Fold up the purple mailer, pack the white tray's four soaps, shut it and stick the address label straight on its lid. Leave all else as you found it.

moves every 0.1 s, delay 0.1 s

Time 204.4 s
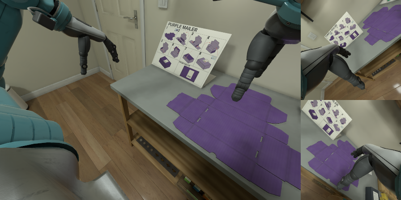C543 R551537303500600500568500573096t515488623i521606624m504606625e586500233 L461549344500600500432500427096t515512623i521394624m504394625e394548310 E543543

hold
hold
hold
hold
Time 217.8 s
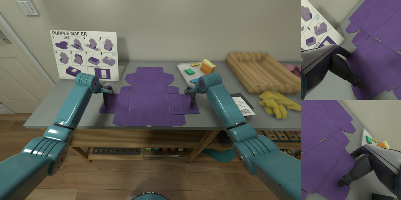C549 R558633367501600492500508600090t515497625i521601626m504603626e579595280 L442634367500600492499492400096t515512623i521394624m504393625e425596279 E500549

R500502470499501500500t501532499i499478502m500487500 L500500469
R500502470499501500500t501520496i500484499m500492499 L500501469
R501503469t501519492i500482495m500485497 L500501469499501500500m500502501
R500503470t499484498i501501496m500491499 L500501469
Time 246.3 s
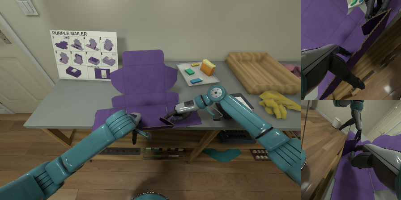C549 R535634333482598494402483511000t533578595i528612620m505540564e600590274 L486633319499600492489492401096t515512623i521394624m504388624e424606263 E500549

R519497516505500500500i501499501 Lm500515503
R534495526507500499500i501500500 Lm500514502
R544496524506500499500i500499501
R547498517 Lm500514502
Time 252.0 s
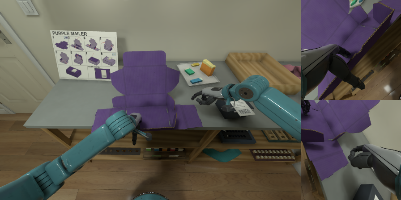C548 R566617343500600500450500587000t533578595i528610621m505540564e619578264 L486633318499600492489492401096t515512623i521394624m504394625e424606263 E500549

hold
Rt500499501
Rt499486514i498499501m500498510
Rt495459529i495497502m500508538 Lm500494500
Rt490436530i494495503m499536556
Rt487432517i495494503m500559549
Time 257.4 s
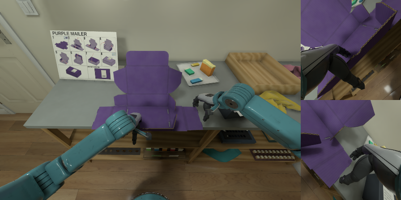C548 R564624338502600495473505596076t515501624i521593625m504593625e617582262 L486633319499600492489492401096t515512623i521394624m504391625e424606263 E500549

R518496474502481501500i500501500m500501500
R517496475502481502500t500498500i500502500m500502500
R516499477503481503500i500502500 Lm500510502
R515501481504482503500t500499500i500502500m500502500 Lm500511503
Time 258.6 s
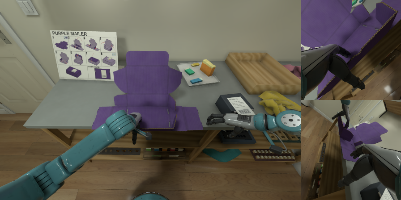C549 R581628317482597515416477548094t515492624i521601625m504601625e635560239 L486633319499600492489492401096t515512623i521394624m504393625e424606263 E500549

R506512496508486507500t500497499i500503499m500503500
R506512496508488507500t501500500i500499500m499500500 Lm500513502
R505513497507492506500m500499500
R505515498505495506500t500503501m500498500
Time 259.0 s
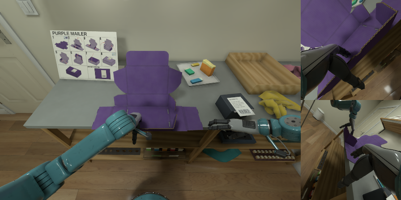C549 R583632316468592521411463527096t515490624i521601626m504604625e631570238 L486633319499600492489492401096t515512623i521394624m504393625e424606263 E500549

R504516498504497505500t500505501i500503499m500499500
R502518499504498505500t500510502i499500500m500498500
R498529502504498507500t500501500i500502499e483526507
R493541506505498508500t500504501i500501500m500497500e473536516
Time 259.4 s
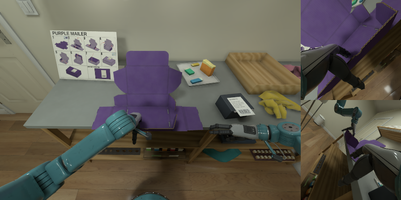C549 R584639315459588525413454519090t515496625i521598627m504602625e627579238 L486633319499600492489492401096t515512623i521394624m504393625e424606263 E500549

R487543508505498508500t500495499i501503499m500499500e468537521
R483537509504498507500t500498499i501505498m500499500
R481522510t500499500i500504499m500499500
R481507509t500508501i500498500m500496500
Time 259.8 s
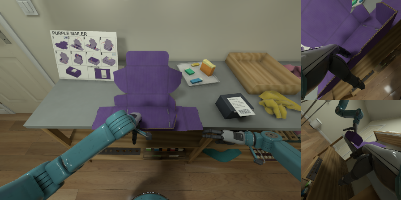C549 R579654318448580530419442513090t515495625i521599626m504600625e615593246 L486633319499600492489492401096t515512623i521394624m504394625e424606263 E500549

R488487507500500499500t500502500i500496500m500497500
R496472504t500509501i500492501m500497500
R498458506499500499500t500520500i500486501m500494500
R495449510499500499500t501529499i499482501m499492500e523475495
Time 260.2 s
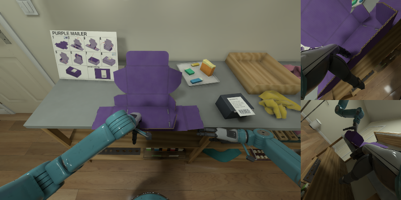C549 R574651320448580530419443512081t515500625i521596626m505594625e615593246 L486633319499600492489492401096t515512623i521394624m504394625e424606263 E500549

R489451513497504498500t501530497i499481500m498491500
R485459515496510497500t501517497i500487499
R482471509494514496500t500501499i500497499m499499500
R481476507494516496500t499492500i501499499m499495500 Lm501509502
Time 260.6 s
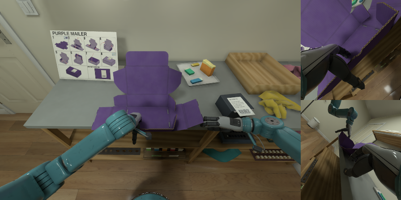C549 R570633325453583529418447518033t516531624i520575627m505584625e623583244 L486633319499600492489492401096t515512623i521394624m504396625e424606263 E500549

R480479507494517497500t499482501i501507499m500498500
R479481507494518497500t499489501i500501500m500493500 Lm501508502
R481485507495516499500t499488501i500506500m500501500
R484489507496514502500t500488500i500509500m500509500
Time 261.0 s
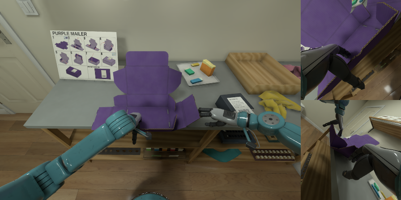C548 R562624328465588531422454543046t515518624i521578625m504579625e629574243 L486633319499600492489492401096t515512623i521394624m504396625e424606263 E500549

R485493506496513503500t500498500i500501500m500502500 Lm500507502
R486494505497511503500t500496500i500504500m500504500
R487494505498509503500t500494500i500508500m500505500
R488495505498508502500i500511499 Lm500506502
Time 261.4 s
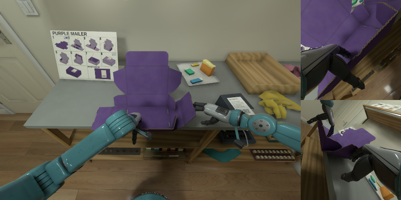C548 R556620330469589533433455558056t515511625i521581626m504583626e631567248 L486633319499600492489492401096t515512623i521394624m504395626e424606263 E500549

R490496505497508502500i500510499
R487495507496511502500t500499500i500504499m500501500 Lm501506502
R482493509496515503500 Lm501505501
R480493512496517506500i500499500
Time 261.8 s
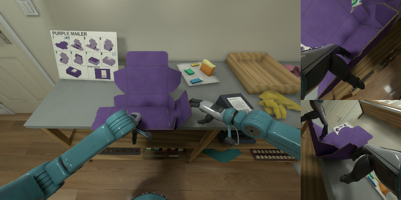C548 R551618332469589533442455568071t515505625i521592625m504589625e627576247 L486633319499600492489492401096t515512623i521394624m504395626e424606263 E500549

R480496514495516509500t500507500i500495501m500497500
R481500515495515512500t501515499i500489500m500495499
R481503514496514513500t501526498i500483500m500491499 Lm501504502
R481504514496513514500t501517498i500488499
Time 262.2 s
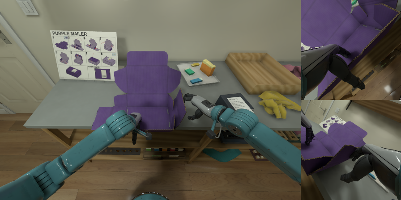C548 R543616337466588534465455582061t515511625i521586626m504586625e614594246 L486633319499600492489492401096t515512623i521394624m504395625e424606263 E500549

R481504514496513514500t499489500i501507500m500503500
R483505513496512514500t499481501i501514500
R486505513496510515500i501516500 Lm500504501
R491505513495508516500t500496500i501505500m500498501 Lm500503501
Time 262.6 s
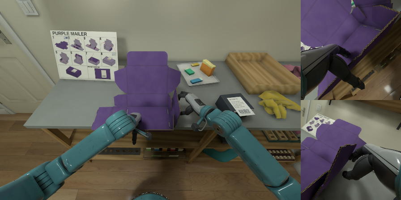C548 R535617343455582536491455589054t515514624i521583625m504585625e599605245 L486633319499600492489492401096t515512623i521394624m504395626e424606263 E500549

R496506512494506517500t500497500i501505500m500501501
R499505509496504514500m500501500
R500502505498502507500
Rt501499500i500500499
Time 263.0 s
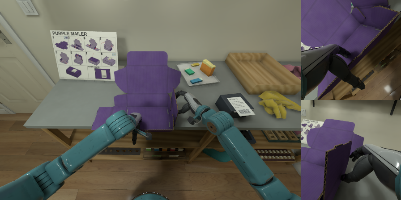C548 R532619348441572536509462592066t514507624i522591625m504586626e592609245 L486633319499600492489492401096t515512623i521394624m504395625e424606263 E500549

Ri500497500 Lm501503501
Rt503500500i499496500 Lm501502501
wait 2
Lm501502502
Rt504500500
hold
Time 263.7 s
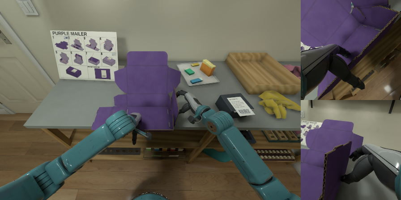C548 R532619348440572536510462592066t514506624i521588625m504587625e592609245 L486633319499600492489492401096t515512623i521394624m504394626e424606263 E500549

hold
Rt505500500 Lm501501501
R499501501t505498500i500501500m500502500
R500503504494500504500
R502505507487500509500
R503506508484501511500t504496500i500503500m500503500
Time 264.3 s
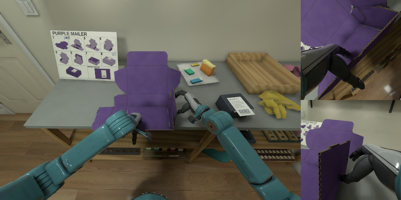C548 R532619348439572533510465593068t515505624i521588625m504588625e592608246 L486633319499600492489492401096t515512623i521394624m504394625e424606263 E500549

R503507508484501511500t503498500i500502500m500501500 Lt500498501i500502501m500504501
R502507508485500510500t503495500i500504500m500504500 L500507499
R502507507485499510500t503498501i500501500m500501500e506492516 L500507500t500496502m500503501
R501506506487499509500t502494500i500505500m500505500e505492515 L500507501t500495502i500502501m500501501
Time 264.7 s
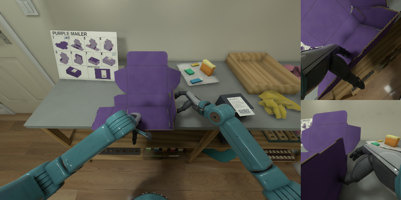C548 R533622351428567518514489598074t516501624i521591625m504590625e594606253 L486633319499600492489492401096t515511623i521396625m504395625e424606263 E500549

R500506506489498508500t502497500i500502500m500502500 L499507501t500491502i500505501m500501500
R499506506490498507500t502492500i500506500m500507500 L499507501t500488502i500507502m501502500
R499506506491498506500t502496500i500502500m500503500 L499507502t500488502i500506502m501502501
R499506505491498506500t502492499i500506500m500507500 L500507502
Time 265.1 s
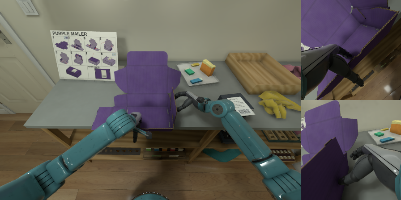C548 R533624353420560505511507599084t516496624i521595625m504595625e595603259 L486633320499600492489492401089t515504625i521403627m504398625e424606264 E500549

R499506505491497506500m500504500 L500506502i500501500
R499506505492497507500t502493498i500505500m500506500 L500507502i500501500m500500501
R498506505492495506500t501496498m500502500 L500507502t500498500i500501500
R496505505494491505500t501496498i500503499m500504500 L500507502t500499499m500498501
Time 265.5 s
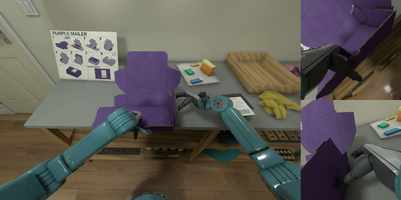C548 R532626354415552494505520598096t516489623i521601625m504601625e594601264 L486633321499600492489492401075t515494627i521406627m504402625e425606264 E500549

R493503505496487504500 L499507503t500498499i500501499m501499500
R492502504498486504500 L499507503
R492501502500486504500t503502501i500501500m500498500 L499508503t500498499i500501499m501499500
R494499498501489502500t503505501 L499508503t500497499i500502499m500501500
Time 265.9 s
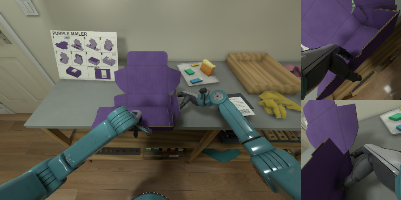C548 R530627355414545476487526596096t515485621i521601626m504605625e589598272 L486633322500600491489491401071t515493626i521409627m504404625e425606265 E500549

R496498495502492501500t501508503i500503499 L499508502t500496499m500501500
R497497492502495501500t499509503i501501500 L499508502t500494499i500502499m500502500
R497497491502496501500t499511503i501497501m500499500 L499507502t500493499i500504500m500504500
R498497491502497500500t500510502i501495502m500498501 L499507502t500492499i500506500m500505500
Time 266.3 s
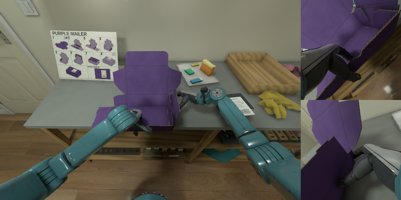C548 R529626352416543467475523594096t515492624i520604625m504603625e587596275 L487633324500600491489491401063t515489625i520413626m504408625e425605266 E500549

R498498491502497500500t501509501 L499507502t500492499i500507500m500506500
R497499493501500500500t501506500i500496501m500498500 Lt500492499i500507499m500507500
R495500496500504499500t500505500i500496501m500498500 L499507499t500493499i500507499m500507500
R494501498500507499500t500504500i500495501m500497500 Lt500494499i500507499m500506500
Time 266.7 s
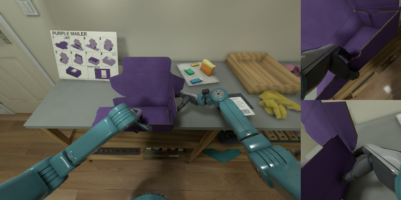C549 R528625349417544465472521594082t515504626i521600626m504601626e589598273 L487634325500600491489491401050t515481624i521419625m504414625e426605266 E500549

R494501499500507499500t501505500m500497500 Lt500496500i500506500
Ri500496501 Lt501498500i501503500m500502500
R495502499i500497501m500498500 Lt501499501i501500501m500501501
R495502499500502500500t503508501i500496501m500498500 Lt501500500i501499501m500500501
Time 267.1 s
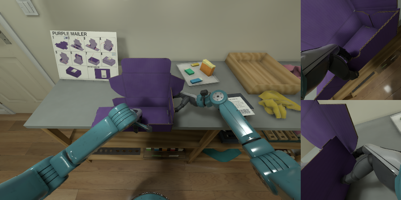C548 R527624349415545471478521595081t512502625i521597627m504598626e590599270 L486634325499600491489491401045t514481624i520423625m504419624e426605266 E500549

Lt501501500m500499501
hold
Rt504507501i500497500 Lt501501500i501498500
R496503499501502500500t504502501i500500499m501500500 Li501497500
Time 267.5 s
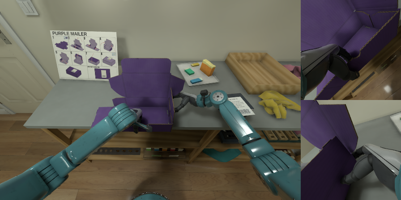C548 R527624349415545471479521595080t511502625i521596627m504597626e590599270 L486634325500600491489491401047t515483624i520423625m504419625e425605266 E500549

R497503500501504499500t504494500i501504499m500503500 Lt500501500
R498503500501505499500t504491500i501505499m500504500
R499503499501508499500t504490499i500505499 Lm500498501
R502502499501513498500t504492499
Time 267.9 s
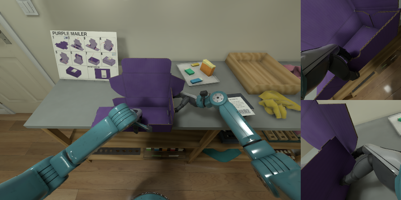C548 R527624350415545475482520596089t512496625i521600626m504600626e590600269 L487634325499600491489491401048t515484624i521423625m504419624e426605266 E500549

R505501497501516497500t505494499
R505500496502517496500t505495499
R504500496501516496500t503499500i500499500
R502499496501512496500t502505501i500496501m500499500
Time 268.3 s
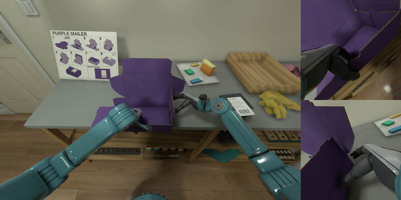C548 R530625350414550494504519598095t513491624i521602625m504601626e594602261 L486634325499600490489490401048t515484624i521423625m504420624e426605266 E500549

R500499496501509495500t502508502i500495501m500498500
R499499496500507494500t503508502i500495501
R498500496500506494500m500498500
R497501496500505494500t504507502i500498500m500498500
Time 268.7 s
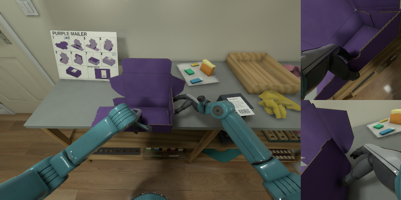C548 R531624349417556503515518597088t511495625i521596626m504599626e595604257 L486634325499600491489490401048t515484624i521423625m504420624e426605267 E500549

R496501496500505494500t504505501e499503495
R496500496501505494500t504505501i500499500
R496500495502505493500
R495500495503505492500t504504501i500499500m500499500
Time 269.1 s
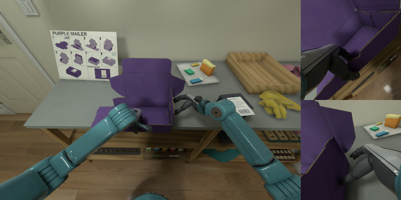C548 R532623347423563507521516596083t511498625i521594626m504598626e595604256 L486634325499600491489490401048t515484624i521423625m504420624e426605267 E500549

R495499496504505492500
R494498496506504492500t504503501i500499500m500499500
R494498496507504491500t505501500
R494498495507504491500t505501500m500499500
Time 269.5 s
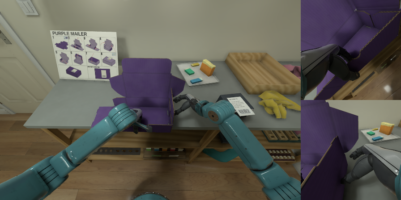C548 R532622346431571514527507596078t510502626i521593626m504597626e594605254 L486634325499600491489490401048t515484624i521423625m504420624e426605267 E500549

R494498495507504490500
R494498495508503490500t506500500i500499500m500498500
R494498496510502491500
R493497496511501491500t505500500i500498500m500498500
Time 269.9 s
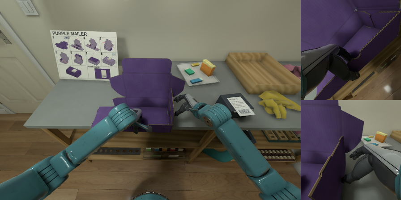C548 R532621344443578524530493595074t510505625i521593626m504596626e592607251 L486634325499600491489490401048t515484624i521423625m504420624e426605267 E500549

R493496496513499491500i500498500m500498500
R493497495515498490500t506501501i500497500m500498500
R494497495516497490500t506500501m500498500
R494496495516497490500t505501500i500498500m500498500
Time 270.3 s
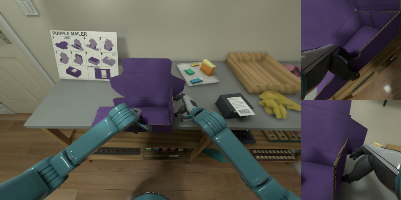C548 R531619343453580537525471593070t510507625i521590626m504594626e590609247 L486634325499600491489490401048t515484624i521423625m504420624e426605267 E500549

R494497496513497492500t505500500
hold
R498499500503500500500t505501500i500498500m500498500
R498500500
